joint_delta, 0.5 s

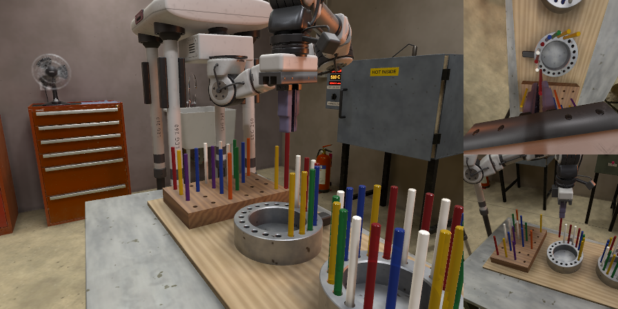R joints -33 106 79 92 74 100 -80, 742 -134 208, 0 0 -100, 30 -95 -1, 7. Torso joints 627. Base. Camera 1190 -480 289, -86 45 -23, 46 89 -2

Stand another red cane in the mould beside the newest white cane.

R494483519518518477497493 B500500500
